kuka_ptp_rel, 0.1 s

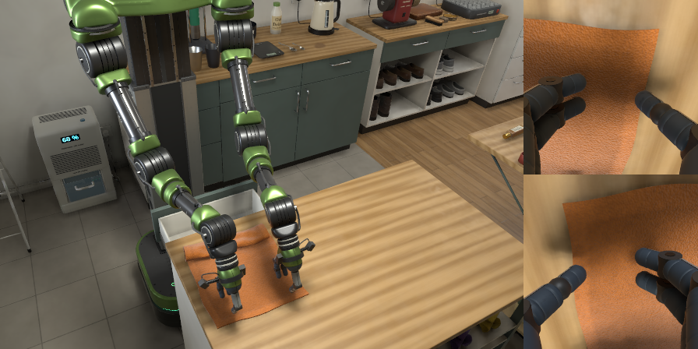R joints -12 37 58 -9 -58 -165, 736 -94 850, -2 0 -100, -100 1 2, 43, tips 0 -31 145, 12 29 147, -12 30 146. L joints -12 40 54 -9 -55 -166, 750 88 852, -2 0 -100, 100 -1 -2, 43, tips 0 30 145, 12 -30 146, -12 -30 146. Torso joints 617. Base. Camera 1425 -376 1901, -69 37 -62, 46 89 2

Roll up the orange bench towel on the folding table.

R: PTP_REL {A1 0.00, A2 0.03, A3 -0.07, A4 0.00, A5 0.03, A6 0.00}
R: GRIP(43.4)
L: PTP_REL {A1 0.00, A2 0.03, A3 -0.08, A4 0.00, A5 0.04, A6 0.00}
L: GRIP(42.9)
